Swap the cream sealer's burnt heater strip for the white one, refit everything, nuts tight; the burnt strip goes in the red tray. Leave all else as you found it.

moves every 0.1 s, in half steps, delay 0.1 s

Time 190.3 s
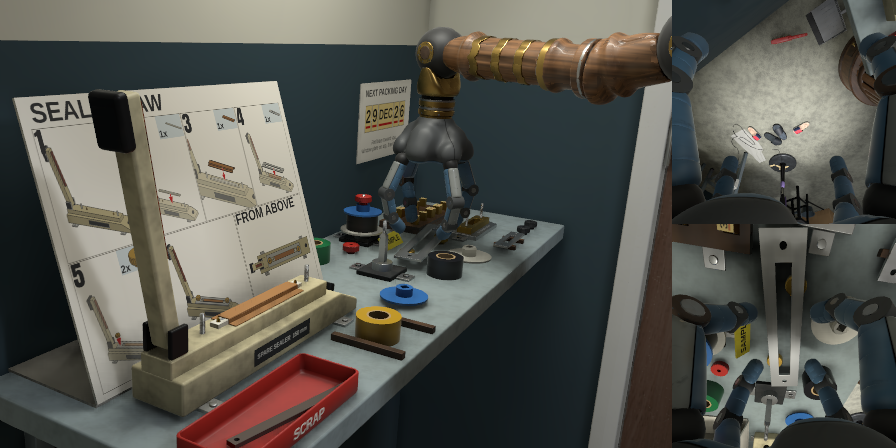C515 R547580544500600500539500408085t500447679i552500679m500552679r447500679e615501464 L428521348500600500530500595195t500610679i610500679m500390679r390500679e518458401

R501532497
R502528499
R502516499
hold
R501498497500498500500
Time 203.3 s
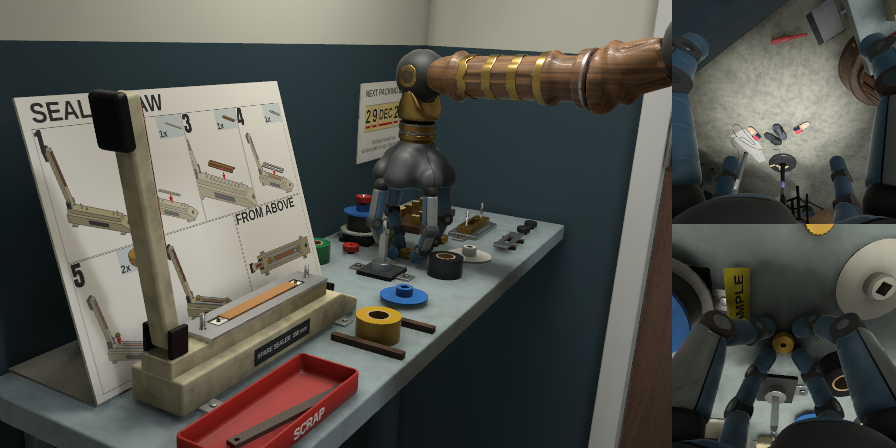C515 R538588532500600500538500407034t500473679i526500679m500527679r474500679e616501463 L428521348500600500530500595195t500610679i610500679m500390679r390500679e518458401

Rt500505500i495500500m500495500r506500500
Rt500505500i495500500m500495500r506500500
Rt500505500i495500500m500495500r506500500
Rt500501500i499500500m500497500r501500500
Rt500503497i493500496m500494496r507500496
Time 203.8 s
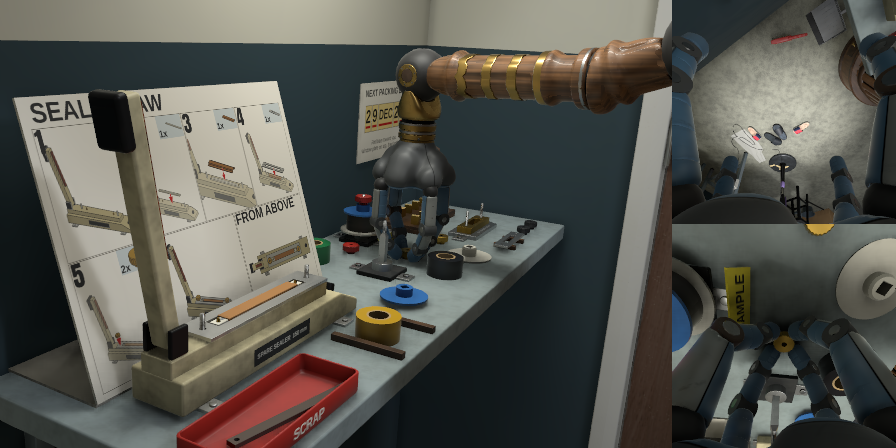C515 R538588532499600500538500407021t500480680i521500680m500521680r480500680e616501463 L428521348500600500530500595195t500610679i610500679m500390679r390500679e518458401

Rt500507496i488500493m500488493r512500493
Rt500510494i484500491m500485491r516500491
R502496499
R501484497
R501474497m500487493
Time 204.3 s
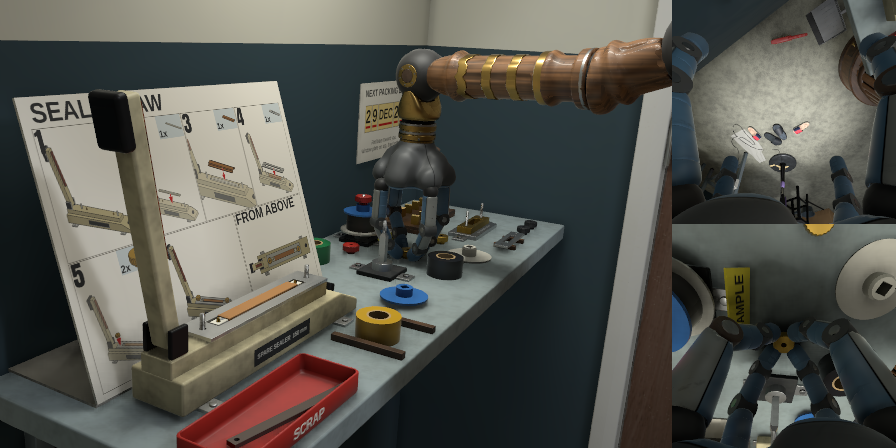C515 R538588532500600500538500407019t500481678i519500679m500519678r481500679e616501463 L428521348500600500530500595195t500610679i610500679m500390679r390500679e518458401

R502480499
hold
hold
hold
hold
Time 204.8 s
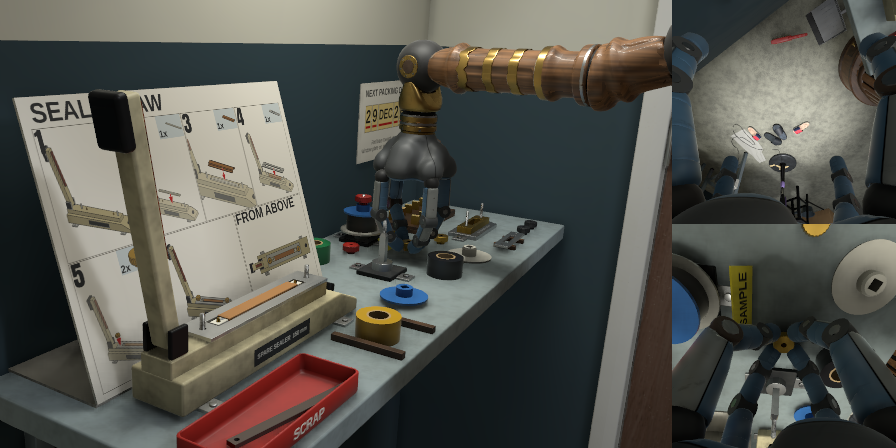C515 R538584532500600500538500407019t500481678i519500679m500519678r481500679e616501462 L428521348500600500530500595195t500610679i610500679m500390679r390500679e518458401

R501498497
R500498496
hold
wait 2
R499472494
R494442487
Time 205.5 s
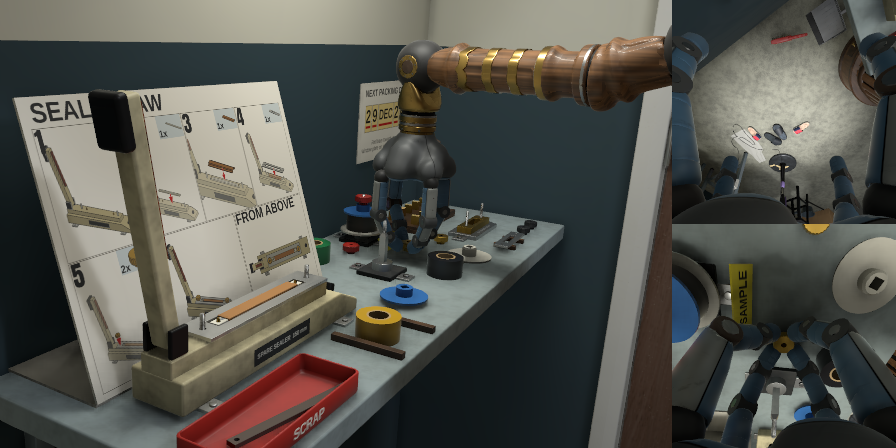C515 R538585531500600500538500407019t500481678i519500679m500519678r481500679e616501462 L428521348500600500530500595195t500610679i610500679m500390679r390500679e518458401

R484426470
R476420452
R470422437
R464428430497502499500
R460436426
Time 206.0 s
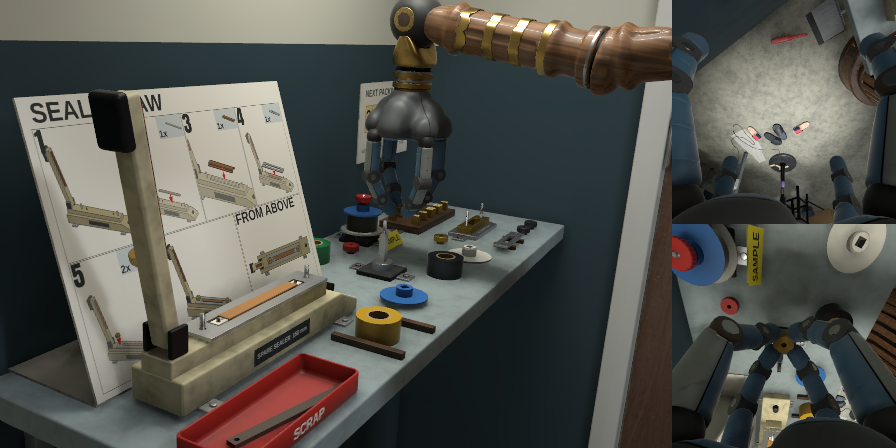C515 R533565522499600501538501407019t500481678i519500679m500519678r481500679e619501461 L428521348500600500530500595195t500610679i610500679m500390679r390500679e518458401

R459444422497502499500
R456458417
R454474411496502502500
R452488408496504502500
R452496408
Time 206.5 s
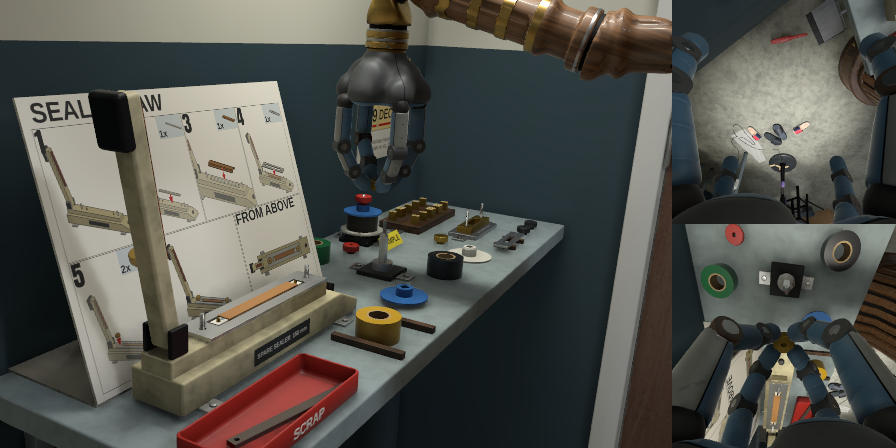C515 R520553500499600499536500407019t500481678i519500679m500519678r481500679e616501460 L428521347500600500530500595195t500610679i610500679m500390679r390500679e518458401

R450498408498502501500
R450498408498504501500t500508496i485499492m501487493
R452498408
R453498409496502502500
R453498409496502502500
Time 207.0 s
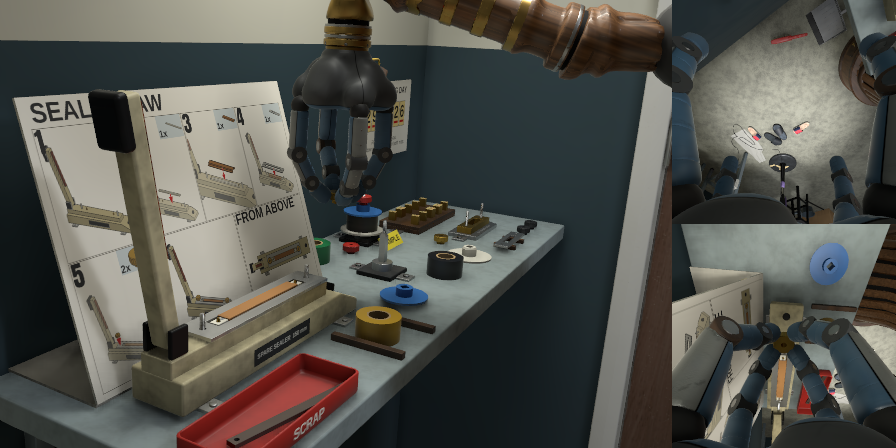C515 R506552474499600499532499405019t500481678i519500679m500519678r481500679e609501459 L428521347500600500530500595195t500610679i610500679m500390679r390500679e518458401

R450498408496502502500
R451498410496504502500
R453500409
R453506409499502503500
R452514412499504503500
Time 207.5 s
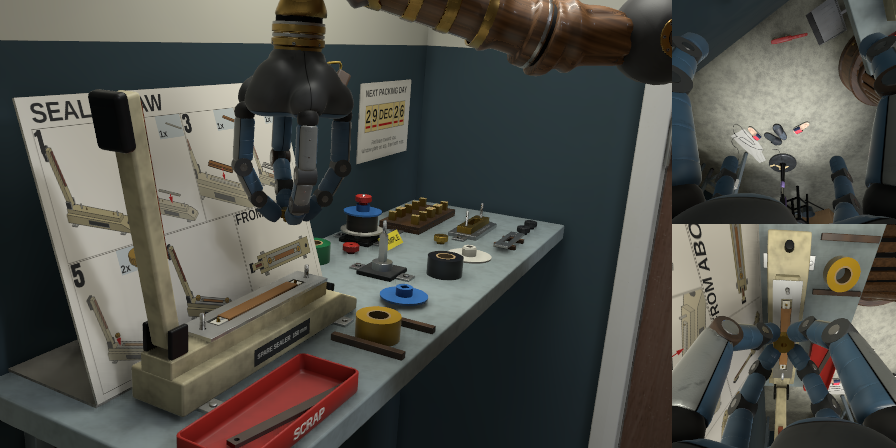C515 R492553449498600497530498405019t500480678i519500679m500519678r481500679e596499458 L428521347500600500530500595195t500610679i610500679m500390679r390500679e518458401

R454524413496504502500e446486476
R456534417
R461536423497502503500
R465534437
R473526451497504503500
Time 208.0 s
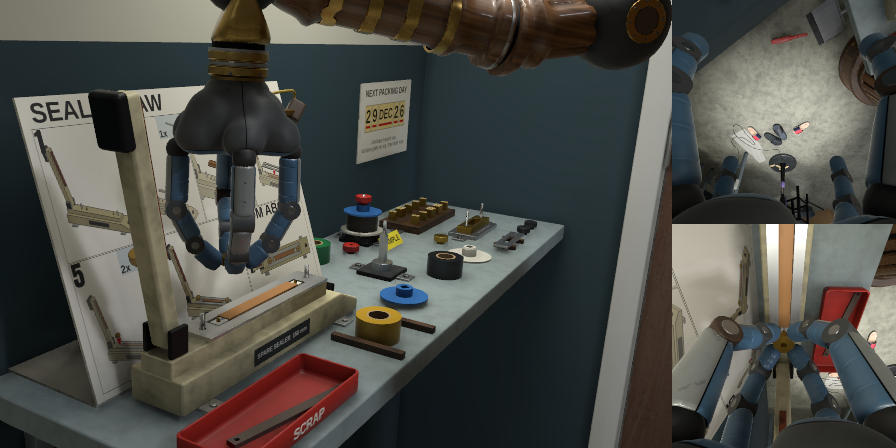C515 R479560425498600496527497404019t500480678i519500679m500519678r481500679e582495452 L428522347500600500530500595195t500610679i610500679m500390679r390500679e518459401

R483518466
R493516484
R501514497498500501500
R503508503
R503502503
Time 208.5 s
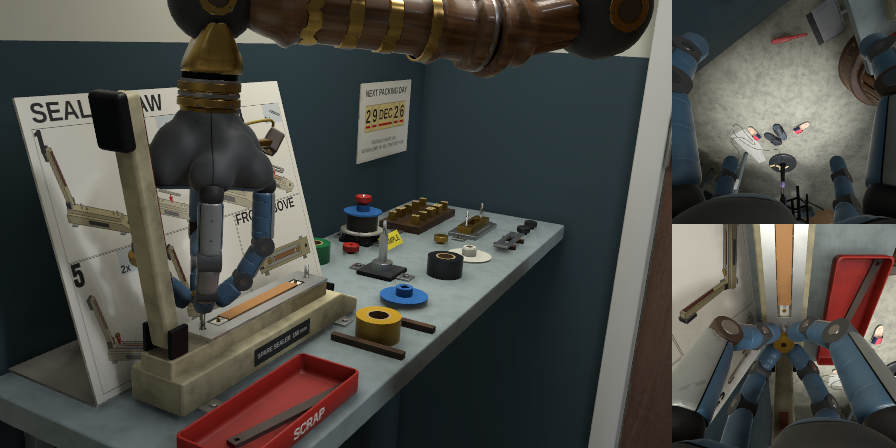C515 R474567417497600495525496403019t500480678i519500679m500519678r481500679e577492449 L428522347500600500530500595195t500610679i610500679m500390679r390500679e518459401

hold
hold
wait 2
R503498503
hold
R503498503
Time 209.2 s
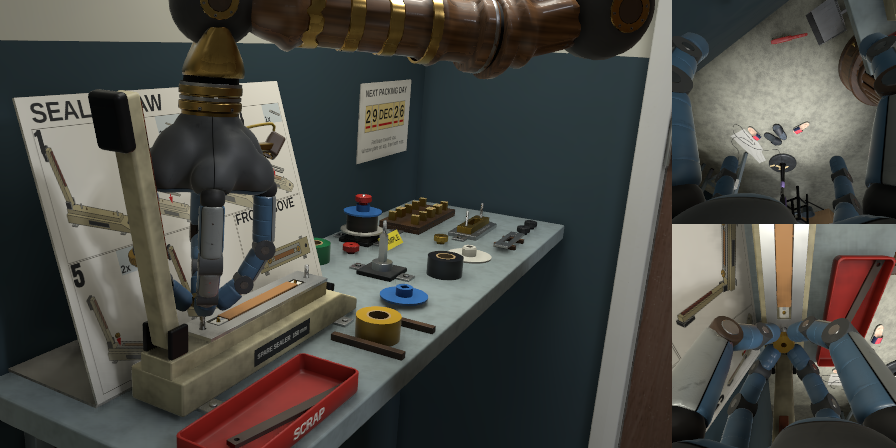C515 R474567417497600495525496403019t500480678i519500679m500519678r481500679e577493449 L428522347500600500530500595195t500610679i610500679m500390679r390500679e518459401

hold
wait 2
R502500499
R502504499
R502506499
R503508501m499488494r516500491
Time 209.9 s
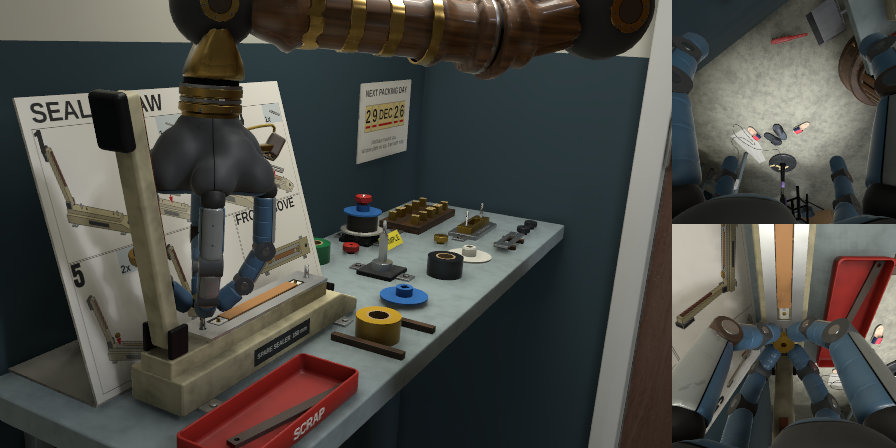C515 R474568417497600495525496403019t500480678i519500679m500519678r481500679e577493449 L428522347500600500530500595195t500610679i610500679m500390679r390500679e518459401

R503512501
R503516501
R503510501
hold
R503498503m501487493
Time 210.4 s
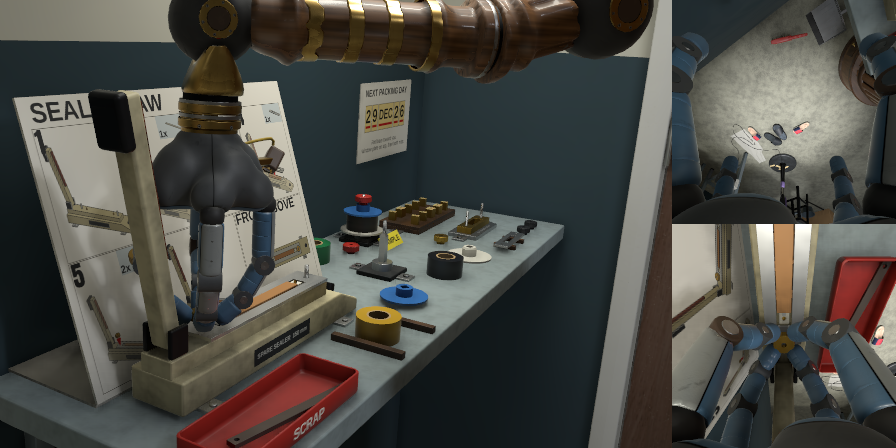C515 R474571417497600495525496403019t500481678i519500679m499520679r480500679e576492449 L428522347500600500530500595195t500610679i610500679m500390679r390500679e518459401

hold
Rt500506497i489499494m500490495r512500493
Rt500502499i496500498m500497498r504500498
Rt500499500i501500500m500501500r499500500
Rt500498500m500501500r499500500
Rt500498500i502500500m500501500r499500500
Rt500498500i502500500m500502500r498500500
Rt500496500i506500500m500505499r495500499
Rt500496500
Rm501503500
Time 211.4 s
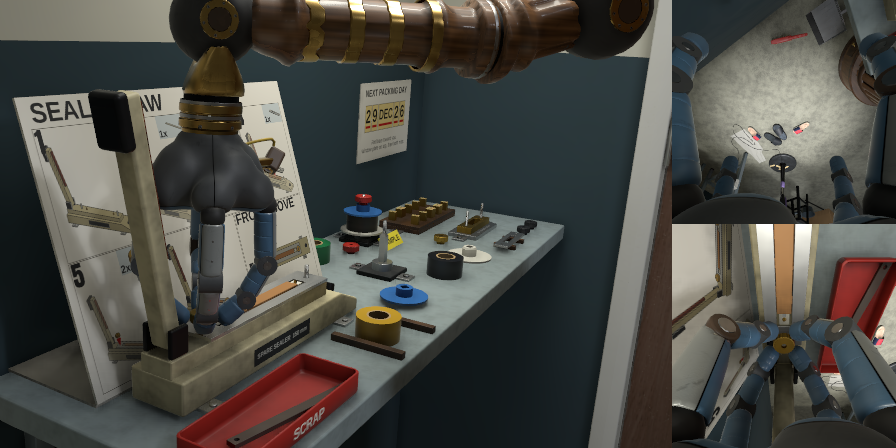C515 R474571417497600495525496403027t500477678i523500679m499524679r476500679e577492449 L428522347500600500530500595195t500610679i610500679m500390679r390500679e518459401

hold
R503496501t500499500
R503484501
R504472505t500499501
R519472529
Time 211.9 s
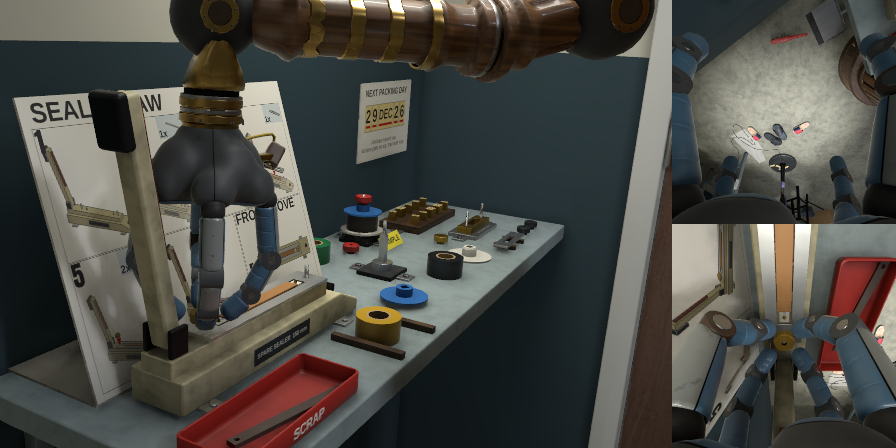C515 R474569417497600495525496403034t500474678i526500679m500527679r473500679e577493449 L428522347500600500530500595195t500610679i610500679m500390679r390500679e518459401

R533476555500498500500
R545474576502496499500
R554472587
R558474595502498499500
R556476595501496497500
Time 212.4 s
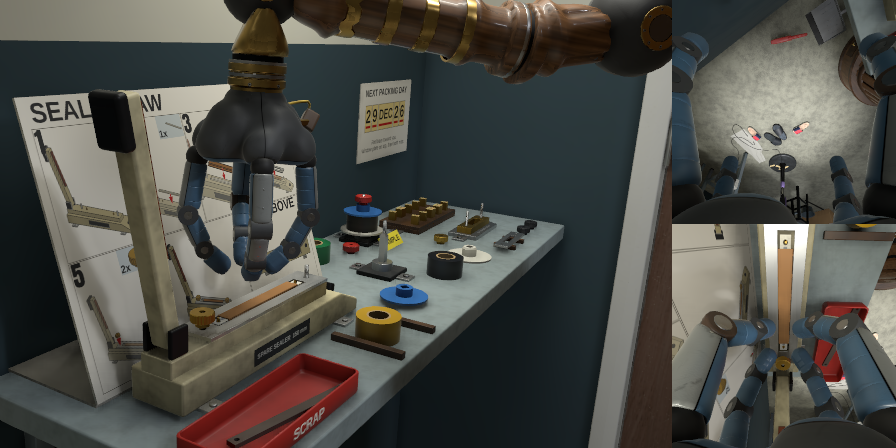C515 R485562435496600496527497404034t500473679i526500679m500527679r473500679e589497454 L428521347500600500530500595195t500610679i610500679m500390679r390500679e518459401

R556482595
R559490597502498499500
R559496597504498498500
R559500597503498497500t500499500i501500500m500501500r499500500
R557500597501496497500
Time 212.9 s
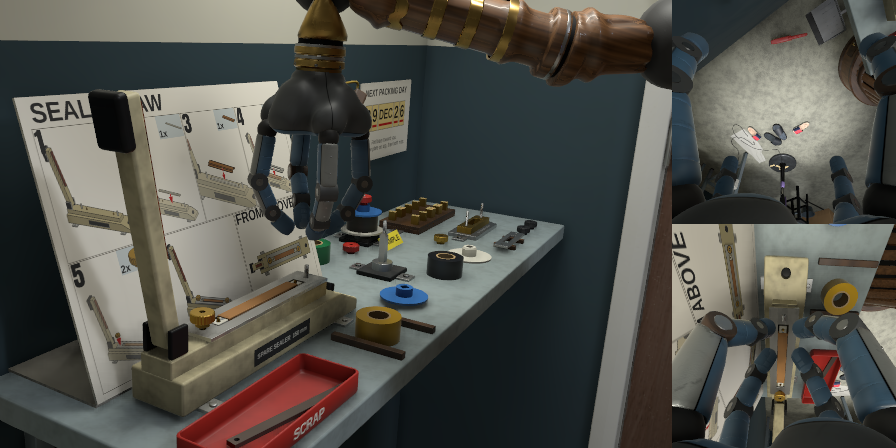C515 R500558461497600496530497405034t500473679i526500679m500527679r473500679e605500458 L428521347500600500530500595195t500610679i610500679m500390679r390500679e518458401

R559500597502496499500
R559500597504498498500
R558500595504498498500
R558500595
R558500595502498499500
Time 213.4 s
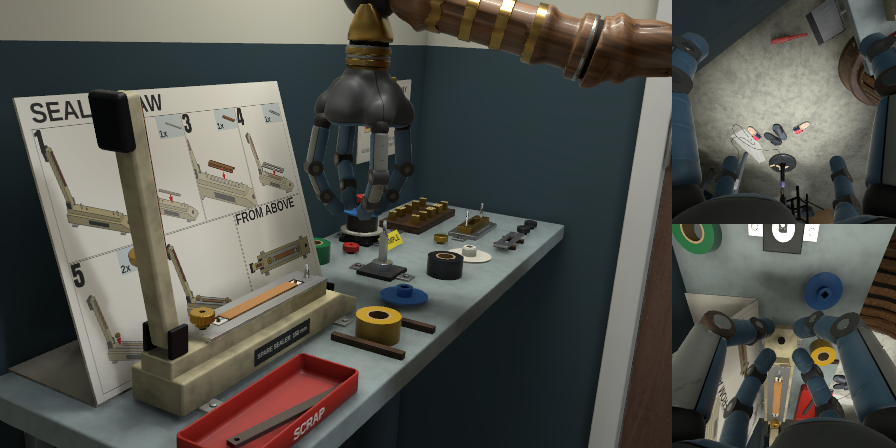C515 R516558488498600497533498406036t500472679i527500679m500528679r472500679e616501459 L428521347500600500530500595195t500610679i610500679m500390679r390500679e518458401

R558500595502496499500
R557498593504496498500
R557498593
R558500595504498498500
R557506593
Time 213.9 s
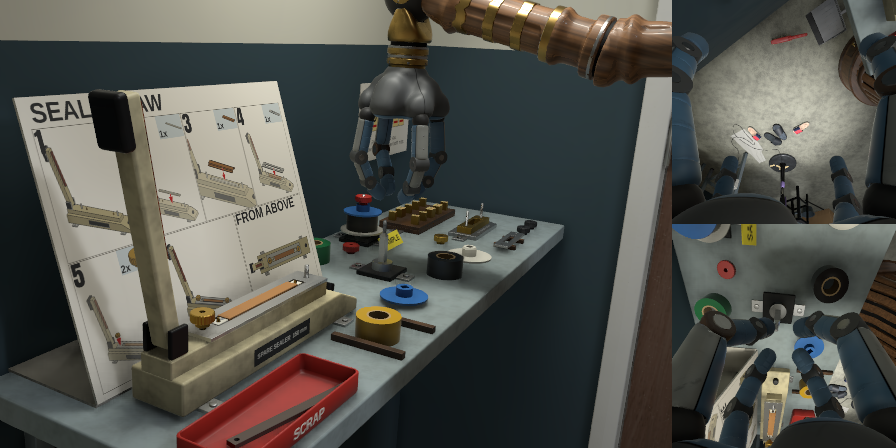C515 R532559515499600498536499407036t500472679i527500679m500528679r472500679e620501460 L428521347500600500530500595195t500610679i610500679m500390679r390500679e518458401

R554514592502496499500
R553526590
R554536586504498498500
R552546582
R549548579
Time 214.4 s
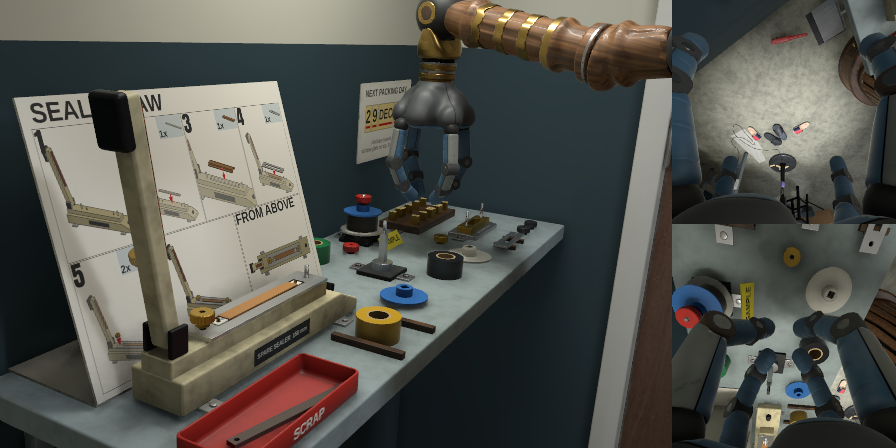C515 R547566540500600499538499408036t500472679i527500679m500528679r472500679e617501463 L428521348500600500530500595195t500610679i610500679m500390679r390500679e518458401

R543550571
R534550557
R522544534
R511534515
R505518502
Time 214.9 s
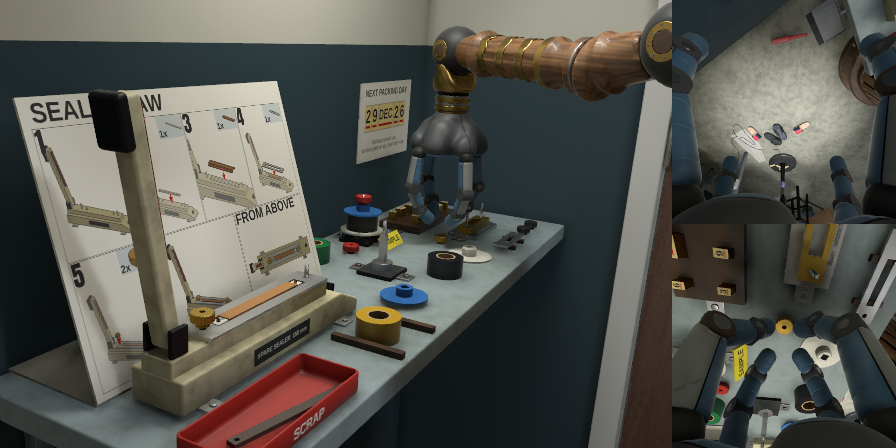C515 R556579556500600499538499408036t500472679i527500679m500528679r472500679e611501468 L428521348500600500530500595195t500610679i610500679m500390679r390500679e518458401

hold
hold
R501498497
hold
hold
hold
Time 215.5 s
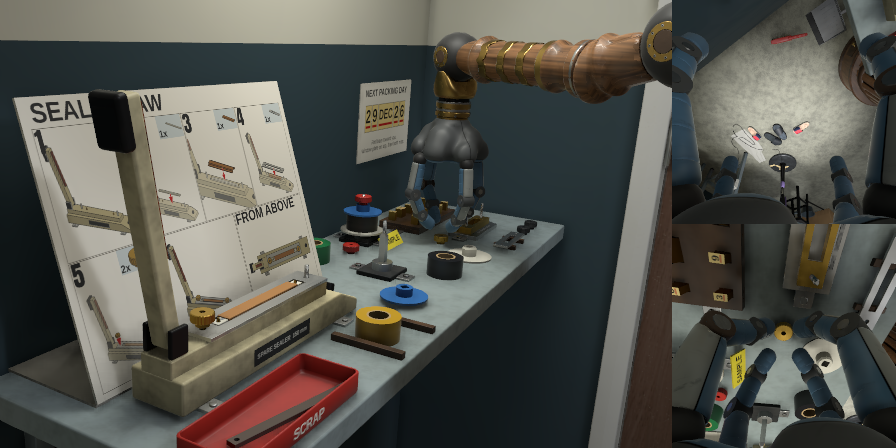C515 R556581556500600500538500408036t500472679i527500679m500528679r472500679e612501468 L428521348500600500530500595195t500610679i610500679m500390679r390500679e518459401

R500498496
hold
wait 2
R501510497
R501522497
R501528497
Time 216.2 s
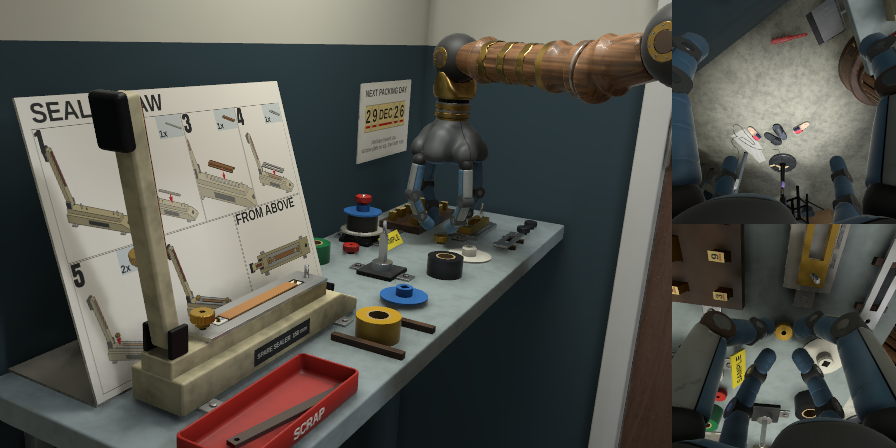C515 R556582556500600500538500408036t500472679i527500679m500528679r472500679e612501468 L428521348500600500530500595195t500610679i610500679m500390679r390500679e518458401

R502528499
R502516499
hold
hold
R501498497t500503500i497500500m500497500r502500500
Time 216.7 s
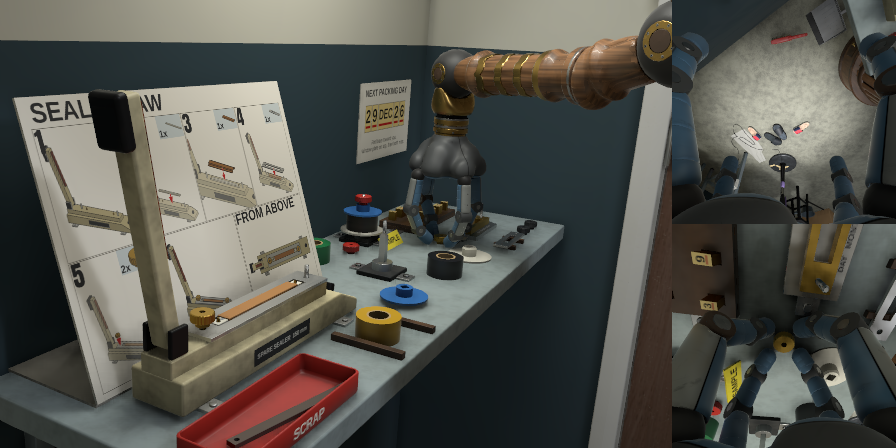C515 R556588556500600500538500408036t500472679i527500679m500528679r472500679e611500468 L428521348500600500530500595195t500610679i610500679m500390679r390500679e518458401

Rt500506500i495500500m500495500r505500500
Rm500495500
Rt500506500i495500500m500495500r505500500
Rt500506500i495500500m500495500r505500500
Rt500506500i495500500m500495500r505500500
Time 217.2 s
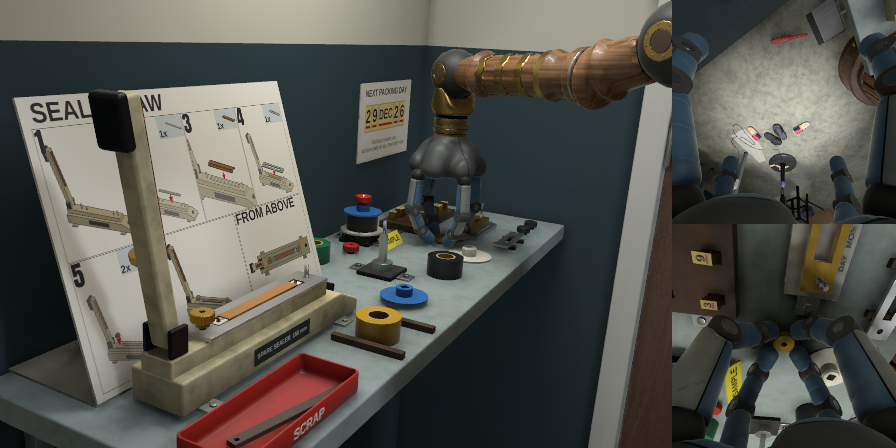C515 R556588556500600500538500408024t500479679i522500679m500523679r477500679e611500468 L428521348500600500530500595195t500610679i610500679m500390679r390500679e518458401

Rt500500499i499500500m500499500r505500500
Rt500504498i496499498m500495498r503500499
Rt500508496i490499495m500490495r508500496
Rt500510495i487500493m500487493r510500493
R502496499i488500494
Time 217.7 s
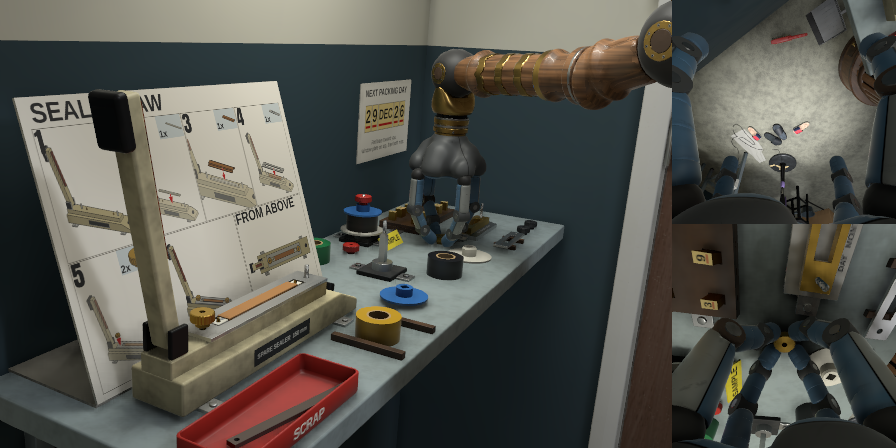C515 R556588556500600500538500408020t500481680i520500679m500521680r480500679e611500468 L428521348500600500530500595195t500610679i610500679m500390679r390500679e518458401

R502484499r510499495
R501474497
R501480497
hold
hold
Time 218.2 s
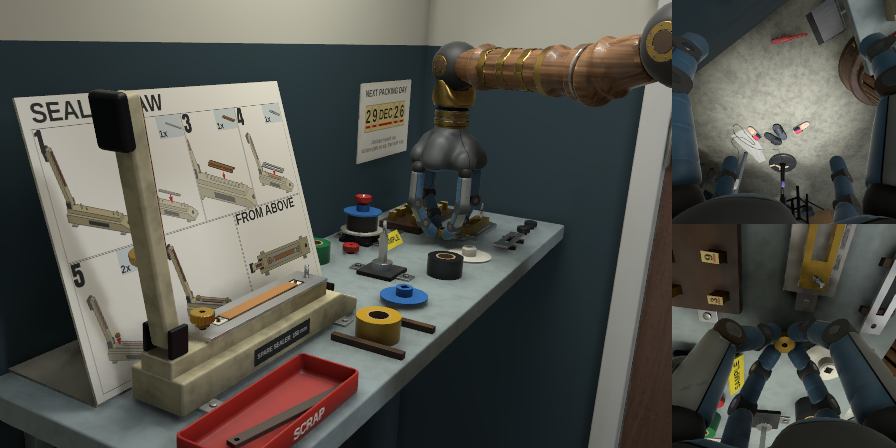C515 R556584556500600500538500408019t500482679i520500679m500520679r481500679e612501468 L428521348500600500530500595195t500610679i610500679m500390679r390500679e518458401

hold
R499472494
R495444485
R483428466
R469424446t500510495i487500493m500486492r512500493
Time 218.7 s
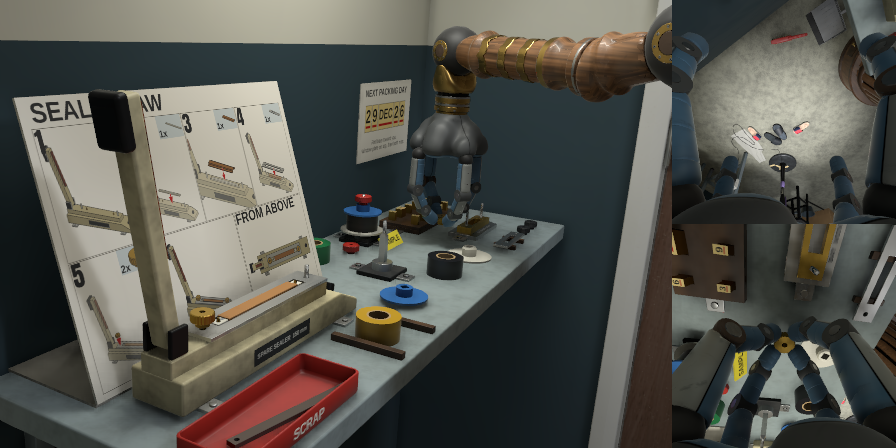C515 R555577554500600500538500407019t500482679i520500679m500520679r481500679e613501467 L428521348500600500530500595195t500610679i610500679m500390679r390500679e518458401

R463428431t500511495i485500492m500484492r514500493
R458438425497502499500t500511494m500484491r514500492
R455452419497504499500
R450466413498504501500
R448480409498504501500i484500492
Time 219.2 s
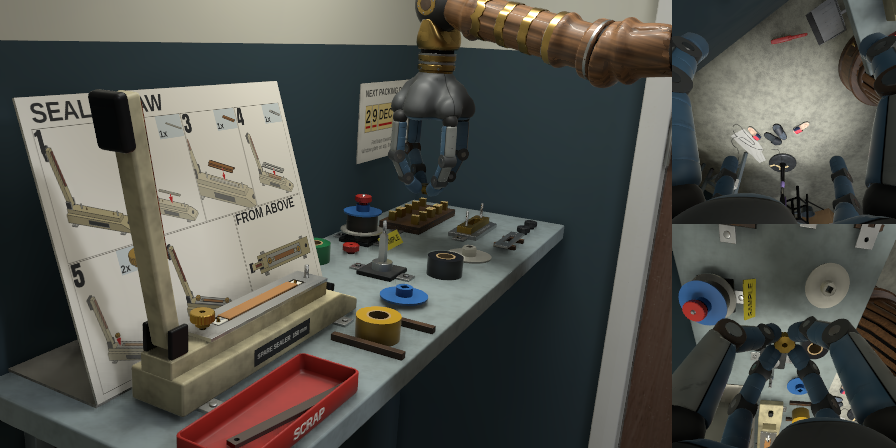C515 R543560535500600501536501407019t500482679i519500679m500520679r481500678e618501462 L428521348500600500530500595195t500610679i610500679m500390679r390500679e518458401

R449492407497504499500
R448498407
R448498409498504501500
R448498409
R448498409498502501500
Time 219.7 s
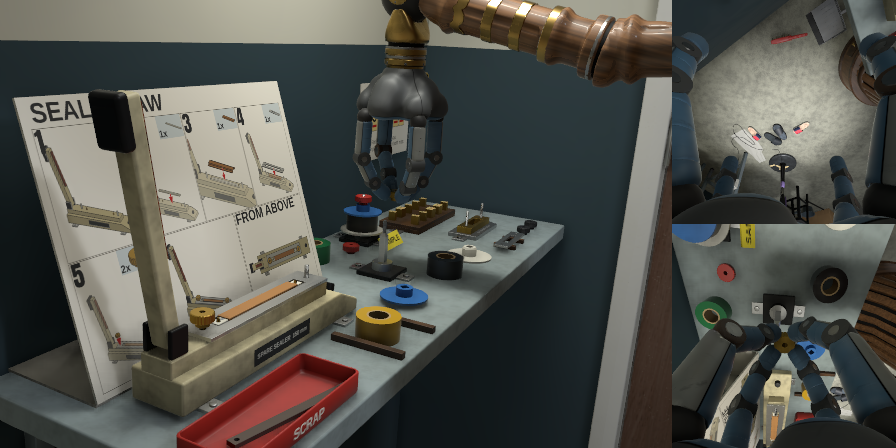C515 R528559509500600500532500405019t500482679i519500679m500520679r481500678e620501460 L428521348500600500530500595195t500610679i610500679m500390679r390500679e518458401

R448498409500504500500
R448498409
R448500409498502501500
R451504410498504501500
R451508410498504501500
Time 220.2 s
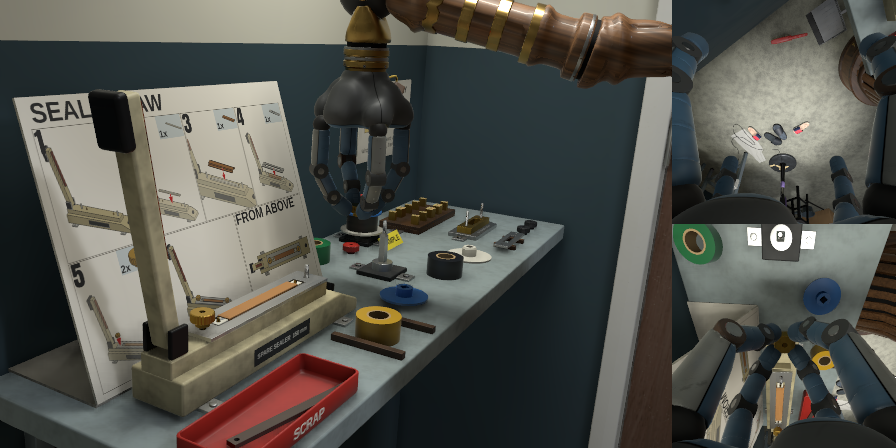C515 R513559484500600501530500405019t500482679i519500679m500520679r481500678e615501459 L428521347500600500530500595195t500610679i610500679m500390679r390500679e518459401

R452514412498504501500
R455518419
R462520429498502501500
R469516446499504503500
R481512462
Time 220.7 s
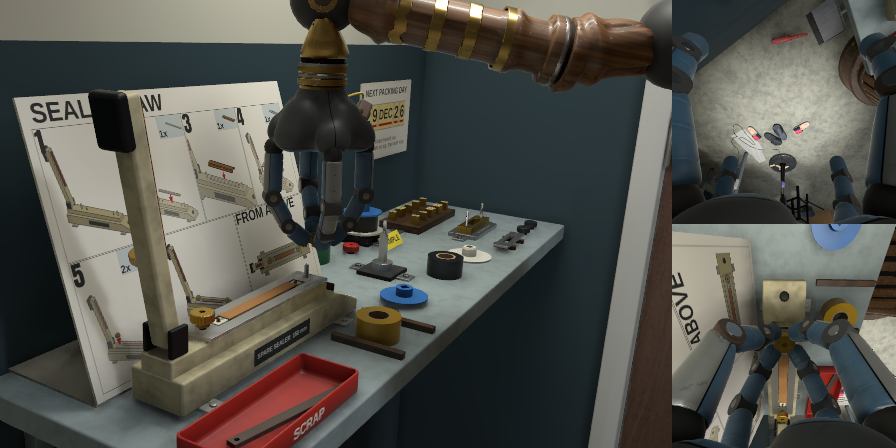C515 R500564462501600500526500404019t500482679i519500679m500520679r481500678e605500458 L428521347500600500530500595195t500610679i610500679m500390679r390500679e518459401

R491512480
R499514494
R503508501
hold
Ri484501491m500484492
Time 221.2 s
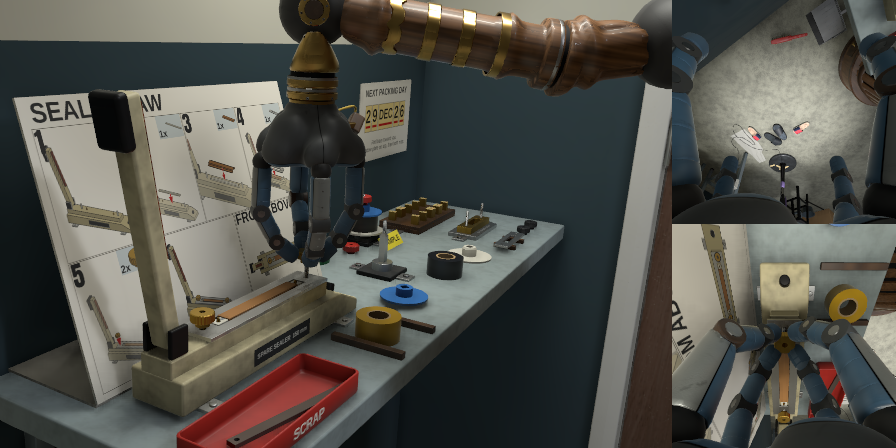C515 R498567459500600500526500403019t500482679i519500679m500520679r481500678e603500458 L428521347500600500530500595195t500610679i610500679m500390679r390500679e518459401

hold
Rr513499494
hold
R503498501
hold
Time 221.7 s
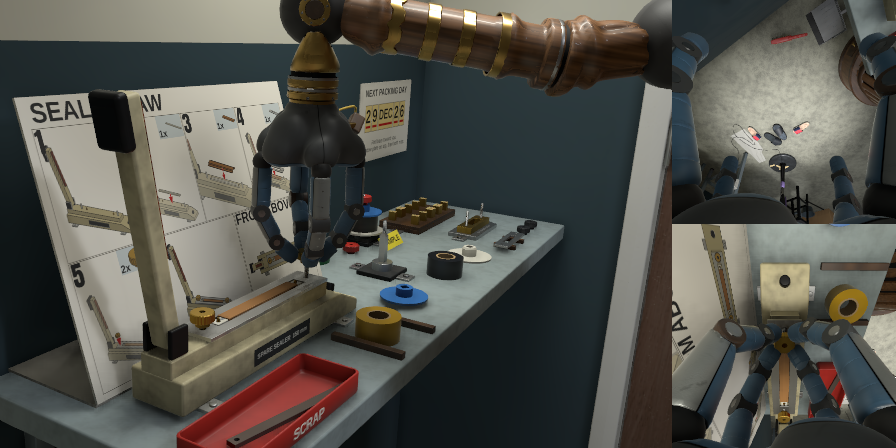C515 R498567459500600500526500403019t500482679i519501679m500520679r481500679e603500458 L428521347500600500530500595195t500610679i610500679m500390679r390500679e518459401

R503498501i484499491r514499492
hold
hold
R503502501
R504504500
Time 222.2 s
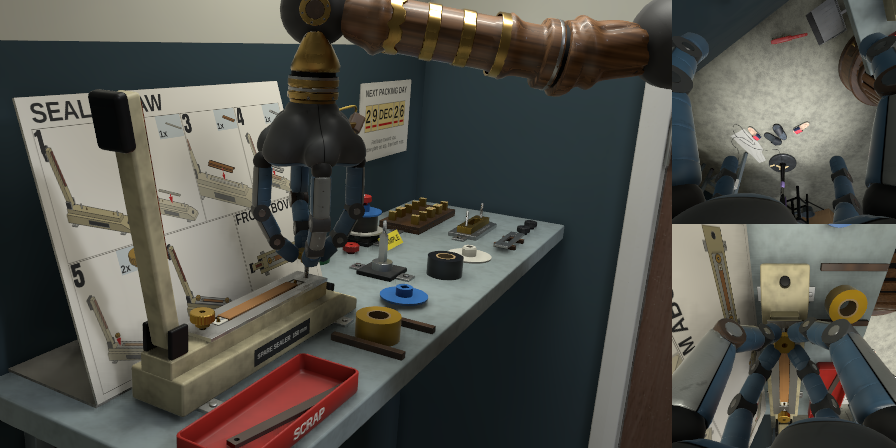C515 R498567459500600500526500403019t500482679i519501679m500520679r481500679e603500458 L428521347500600500530500595195t500610679i610500679m500390679r390500679e518459401

R504506500
R503508501
R502514499
R502516499
R503510501
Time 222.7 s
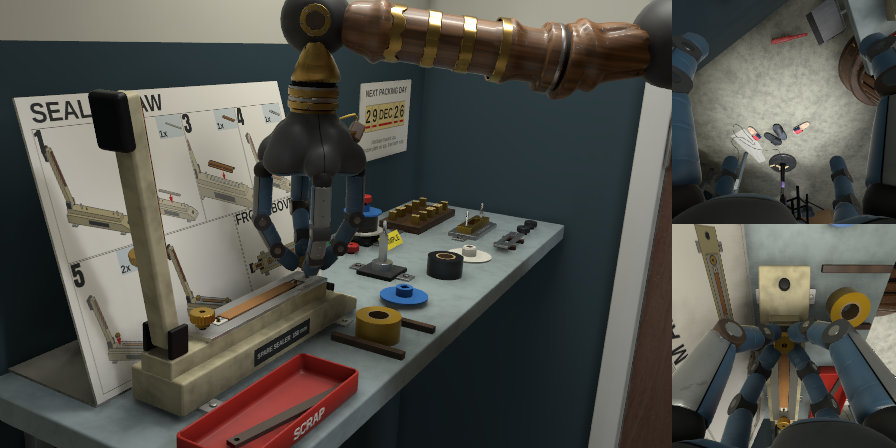C515 R499570459500600500526500403019t500482679i519501679m500520679r481500679e604500458 L428521347500600500530500595195t500610679i610500679m500390679r390500679e518459401

R503502501
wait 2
Rt500505497i492500496m501492496r507500496
R503496501t500499500i499500500m500499500r501500500
Ri501500500m500501500r499500500
R503496501t500499500i502500500m500501500r499500500
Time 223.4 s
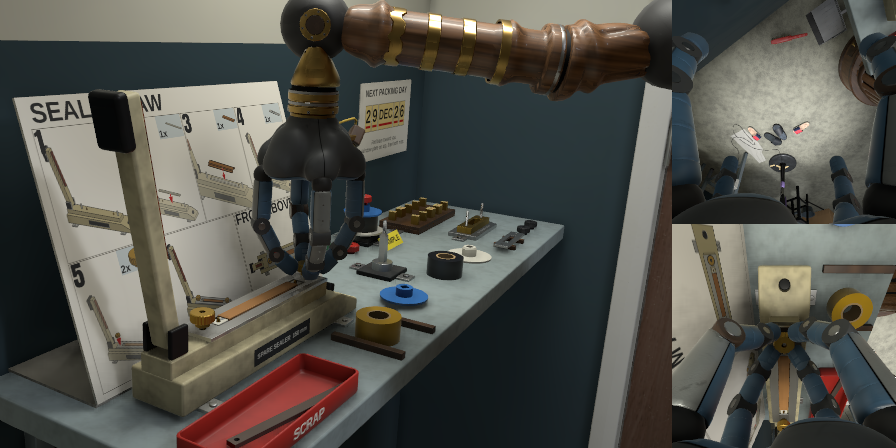C515 R498571459500600500526500403021t500481679i520501679m499521680r479500679e604500458 L428521347500600500530500595195t500610679i610500679m500390679r390500679e518459401

R503494501t500498499i502500499m500502499r498500499
R502492499t500497499i503500499m500502499r498500499
R502484499t500492500i508500500m500508499r492500499
R504478498500498500500t500487500i513500500m501512499r487500500
R515480495502478504500t500484500i516500500m501516500r483500500
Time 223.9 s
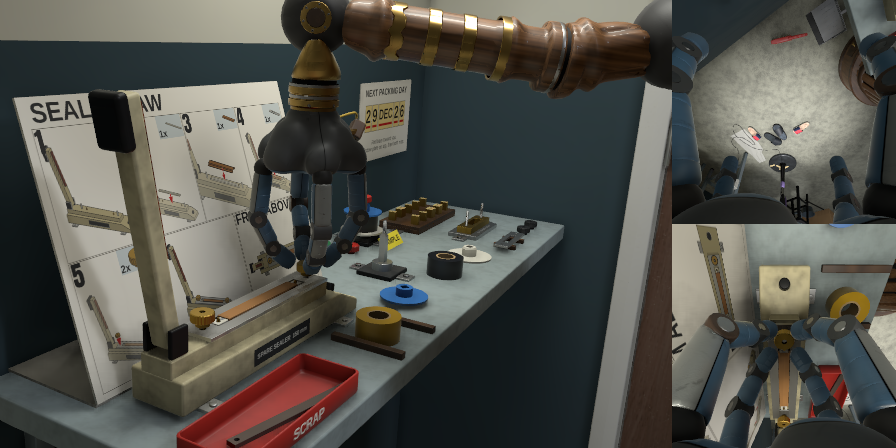C515 R499568459500600500526500403033t500474679i526501678m499527679r473500678e604500458 L428521347500600500530500595195t500610679i610500679m500390679r390500679e518459401

R531488491503456507500t500483500i518499500m500517500r482500501
R549496487504448509500t500483501i519499501m500518501r482500501
R563502483507446510500t500483500i519500500m500518500r482500500
R569508482507446510500t500483500i518500500m500518500r482500500
R571514482509446509500t500486500i515500500m500514500r486500500
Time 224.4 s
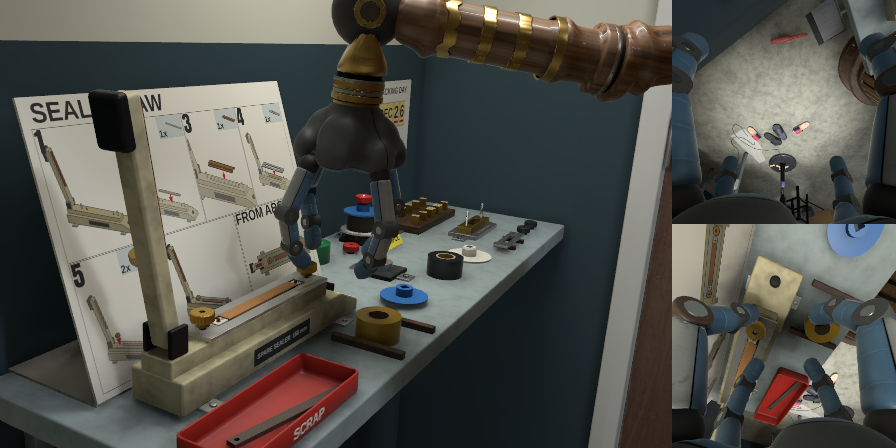C515 R510567456492600503564507423087t500446679i553500679m500553679r446500679e618501457 L428521347500600500530500595195t500610679i610500679m500390679r390500679e518459401

R559522485509448509500i509500500
R544530487510448509500e558492511
R525530493512448508500
R510524498510452507500m500501500
R493514499506472504500
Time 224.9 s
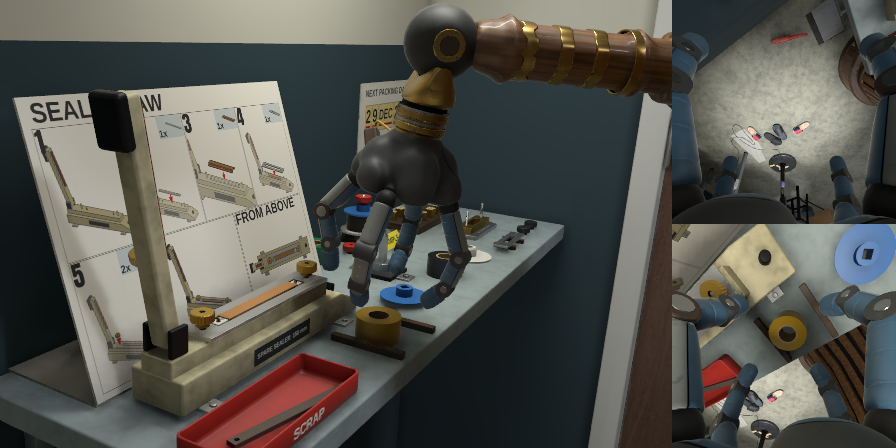C515 R521574453482598505592519465109t500436679i564500679m500564679r436500679e637500458 L428521347500600500530500595195t500610679i610500679m500390679r390500679e517458401

R480506496
R466498489
R459492486
R456494504t500493501
R466496531501500502500t500487501
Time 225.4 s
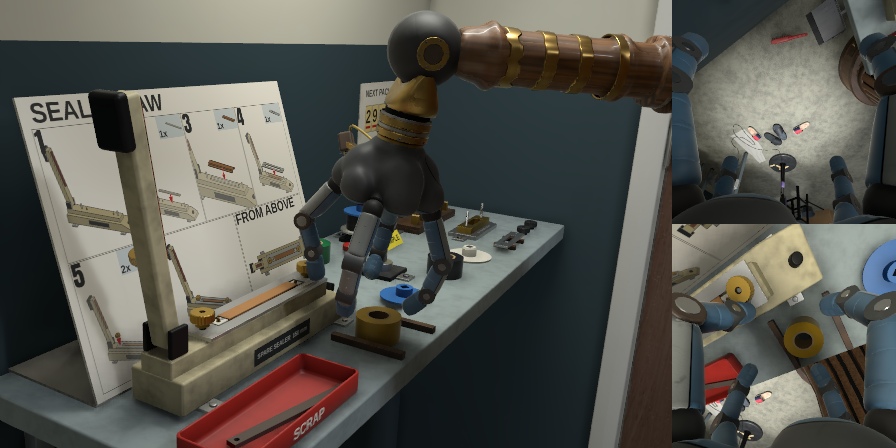C515 R514575450481598505594520474099t500445678i564500679m500564679r435500679e632500458 L428521347500600500530500595195t500610679i610500679m500390679r390500679e517458401

R493502558t500484502
R519504572t500482502
R546504549t500495500
R554500502t500501500
R533496466t500506500
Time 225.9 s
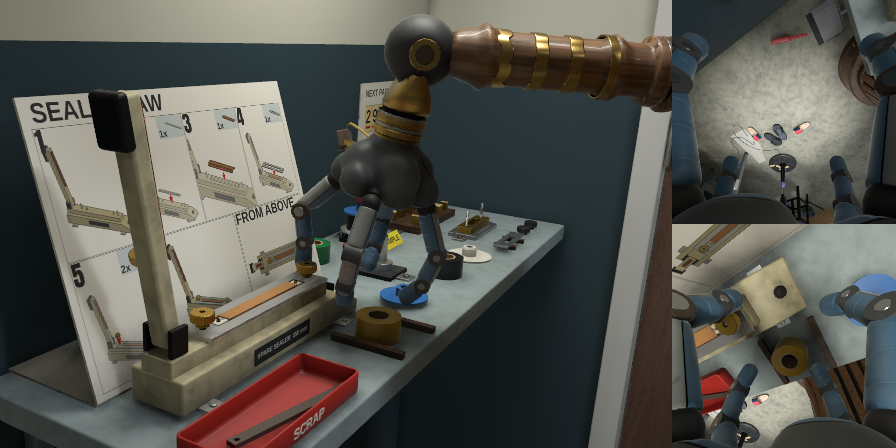C515 R516575460480598506594521474117t500428679i565500679m500564679r435500679e634500458 L428522348500600500530500595195t500610679i610500679m500390679r390500679e518458401

R504496446500502500500t500507500
R474496452
R452494462
R452494500t500495500
R464498532t500488501
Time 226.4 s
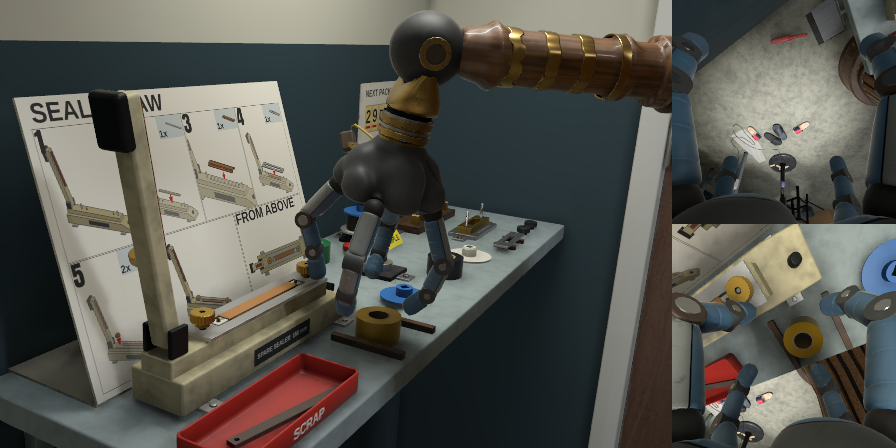C515 R514575450480598506594521473099t500445678i565500679m500564679r435500679e633500458 L428521347500600500530500595195t500610679i610500679m500390679r390500679e517458401

R493502558t500486502
R524504573t500485502
R549504541t500497500
R551500501t500501500
R528496465t500504500
